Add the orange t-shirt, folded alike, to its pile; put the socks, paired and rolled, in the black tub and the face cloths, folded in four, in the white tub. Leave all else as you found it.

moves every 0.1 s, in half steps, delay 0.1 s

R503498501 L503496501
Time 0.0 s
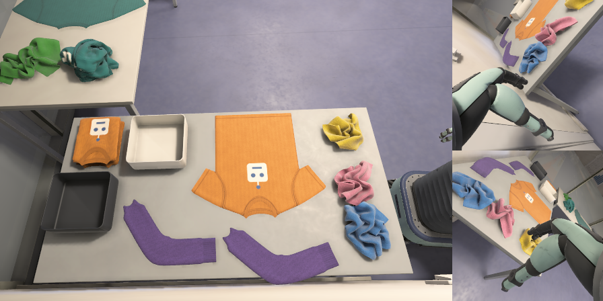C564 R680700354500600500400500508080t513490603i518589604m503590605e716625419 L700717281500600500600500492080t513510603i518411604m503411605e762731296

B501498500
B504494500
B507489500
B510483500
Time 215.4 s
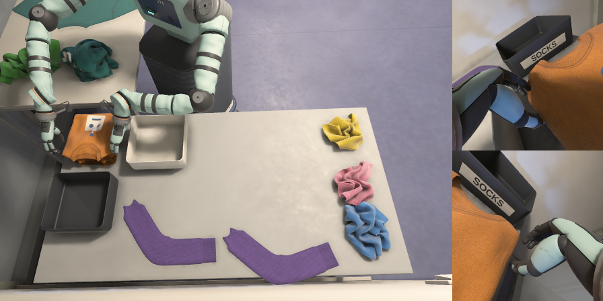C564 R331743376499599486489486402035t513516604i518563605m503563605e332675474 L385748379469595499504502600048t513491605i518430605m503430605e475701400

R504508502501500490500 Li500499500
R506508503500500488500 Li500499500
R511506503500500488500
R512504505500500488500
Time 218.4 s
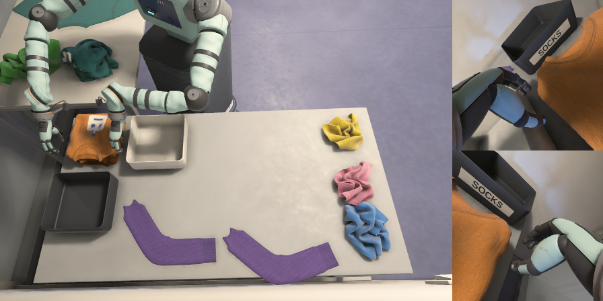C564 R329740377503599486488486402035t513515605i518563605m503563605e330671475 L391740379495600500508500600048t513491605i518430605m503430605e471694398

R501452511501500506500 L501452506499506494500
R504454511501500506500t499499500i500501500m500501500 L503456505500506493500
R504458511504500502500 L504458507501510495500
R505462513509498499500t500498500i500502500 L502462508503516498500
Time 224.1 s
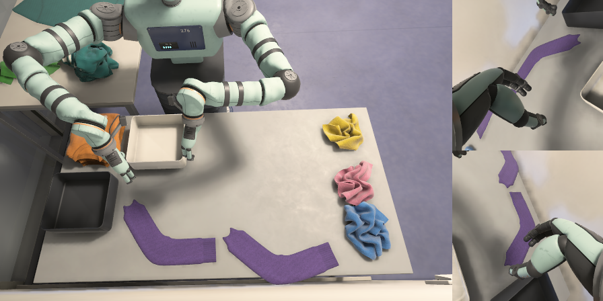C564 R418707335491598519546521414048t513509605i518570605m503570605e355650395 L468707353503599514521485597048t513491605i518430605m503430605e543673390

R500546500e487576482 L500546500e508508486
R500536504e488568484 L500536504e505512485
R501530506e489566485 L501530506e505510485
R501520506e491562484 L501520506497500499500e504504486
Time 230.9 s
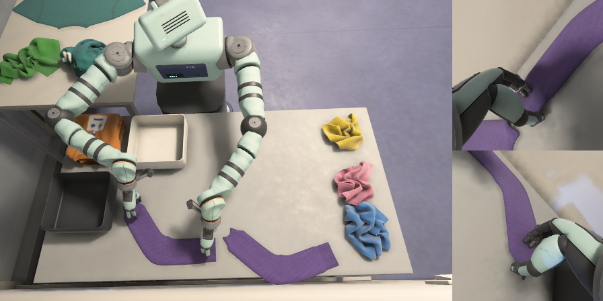C564 R411758318500600499489499401038t513514605i518565605m503565605e352702384 L478758285500600497511503599038t512486604i517435605m504436605e520706373

Rt500501500i500499500m500499500 Lt501484497i500510498m500505499
Rt500506499i500495499m500497500 Lt501486498i500508499m500504499
Rt500510498i500491498m500495499 Lt501487498i500508499m500505500
Rt501515497i500489498m500494499 Lt501491498i500507499m500505500
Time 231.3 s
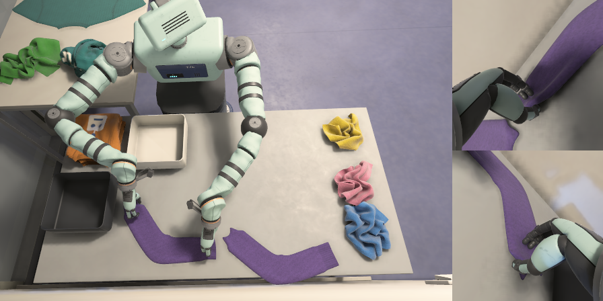C564 R411758318500600499489499401030t513519604i518562605m503563605e352702384 L478758285500600496511504599018t513473602i517444604m504440604e520707373

Rt501513497i500491498m500494499 Lt500495499
Ri500494499m500496500 Lt500500501i500502500
Rt500501500i500498500 L500500504t499504502i500499501m500501501
Rt500503499i500496500m500497500
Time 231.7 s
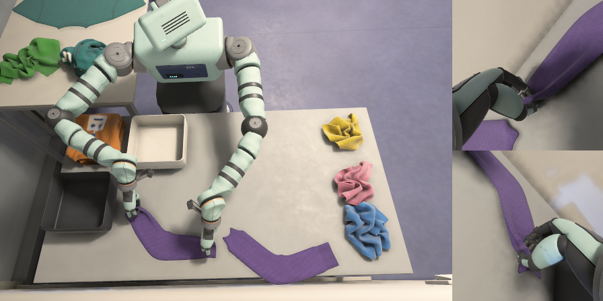C564 R411758318500600500489500401009t514532601i518552603m503555604e352702384 L478758285500600496511504599010t513469603i517449603m504445604e520707373

Rt500502500 Lt499506501i500497501m500499501
Rt500505499i500495499m500497500 Lt499505501i500495501m500498501
Rt500506499i500495499m500497500 Lt500498500i500499501m500500501
Rm500497500 Lt501491498i500504500m500502500
Rt500503499 Lt501486496i500507498m500503499
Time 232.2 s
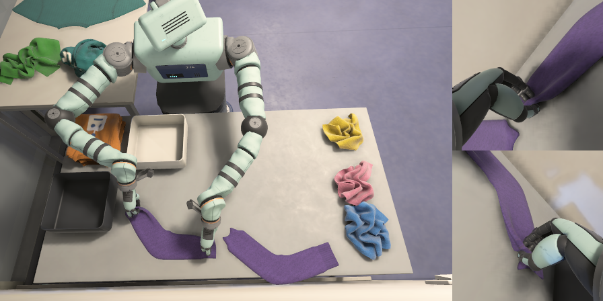C564 R411758318500600500489500401003t514535601i518549603m504552603e352702384 L478758285500600496511504599014t513472603i517447604m504445604e520707373

Rt501505498i499495499m500497500 Lt501488496i500507498m500503499
Rt501506498i499494499m500497500 Li500505498m500503499
hold
Rt501508497i500494498m500497499
Ri500493497 Li500505499m500502500
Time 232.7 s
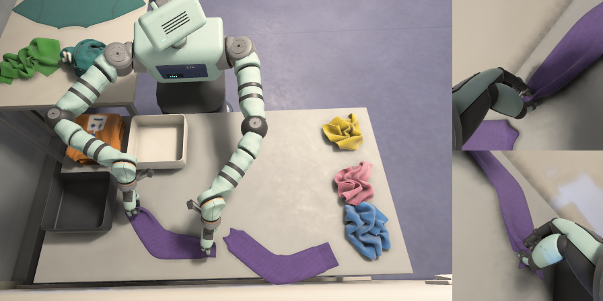C564 R411758318500600500489500401001t513535602i517548604m503549603e352702384 L478758285500600496511504599002t514464602i518451604m504448604e520707373

Rm500497499 Lt500493498
Ri500493498
Li500506498m500503499
Lt501492497i500507498
Rt501509497
hold
R503498505 L502498508m500503500
R505492513t501510497m500497500 L502494515t500491497e509492499
R504488519i499492497 L505488520
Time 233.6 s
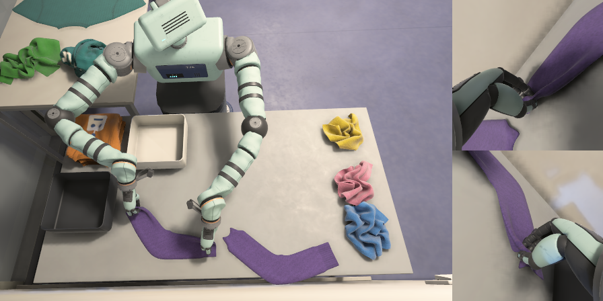C564 R411758318500600500489500401001t513535602i518547604m503548603e352702384 L478758286500600496511504599002t514464602i518451604m504448604e521707373

R503484521 L507482524m500503499
R506482522t501510496i499491497m500496499 L507480524t500490496i499508497m500504498
R506482522 L504482523m500504499
R505482520t502511496 L503484521
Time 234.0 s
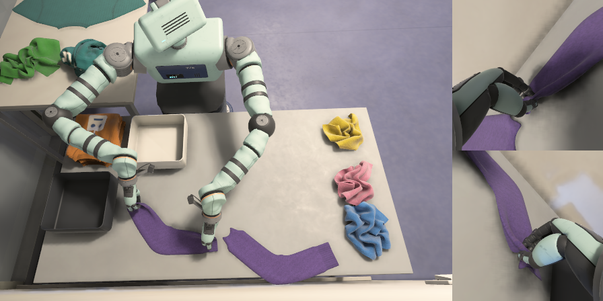C564 R412756322500600500489500401000t513535603i517548605m503548605e351701385 L479755289500600496511504599001t514464603i518451604m503449604e527703374

R504484519 L505484520
R504484519i500490496m501496498 L506484522
R505484520 L506482522
R505486518 L503484517
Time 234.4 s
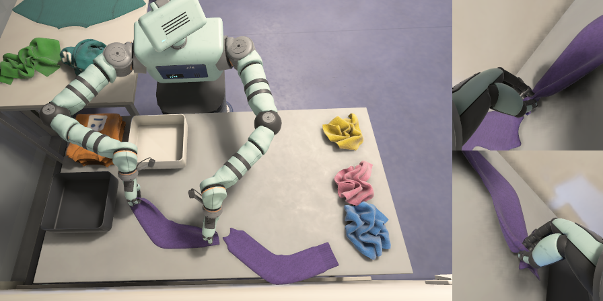C564 R413752326500600500489500401000t513535603i518548605m503547605e349698386 L480752294500600496511504599001t514464603i518451604m503450605e533701375

L501492511
hold
L501498502
hold
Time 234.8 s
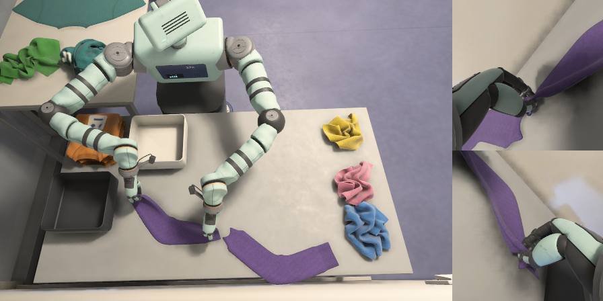C564 R413751328500600500489500401000t513535603i518547605m504547605e349698386 L480751296500600496511504599001t514464603i518451604m503450605e534700375

hold
R502492512500498500500 L505492520500498500500
R506488522500496500500 L510488538500494500500
R505486525500494500500 L511488544500494500500
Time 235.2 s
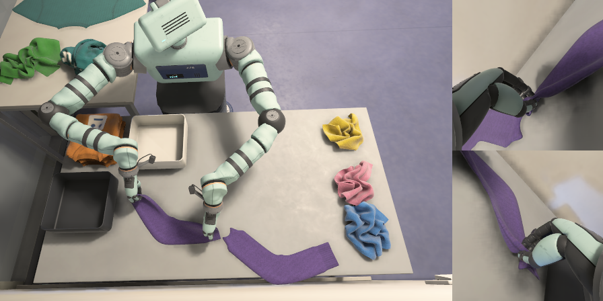C564 R414751329500600500490500400000t513535603i518547605m504547605e349697386 L481750298500600496510504599001t514464603i518451604m503450605e537699377

R505488525500494500500 L511488544501494502500
R507488524500494500500 L511488544501494502500
R507488524500494500500 L510488542502494499500
R505488525500494500500 L510488542502494499500
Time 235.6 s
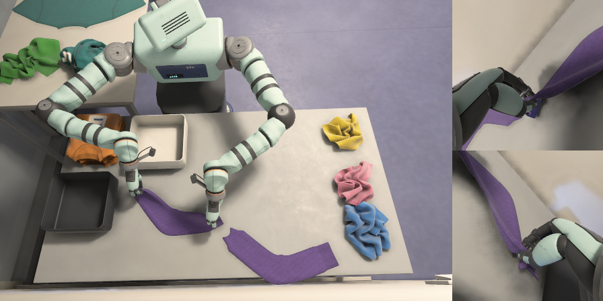C564 R415748334500600500495500400000t513535603i518547605m504547605e347696388 L483748307499600496505504600001t514464603i518451604m503450605e544697379

R504488523500494500500 L510488542500494500500
R504488523500494500500e498488504 L511488544500494500500
R505488525500494500500 L511488544502494499500
R507486524500494500500 L510488542502494499500
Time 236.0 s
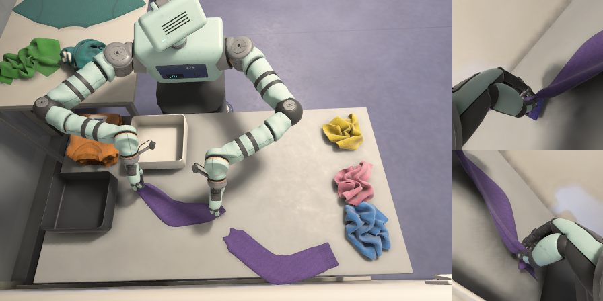C564 R416746339500600500500500400000t513535603i518547605m504547605e345693389 L485746316500600496501504600001t514464603i518451604m503450605e550694382

R506488522503494501500 L508490539502494499500
R503492514 L507492524
R500496504500500500500
hold
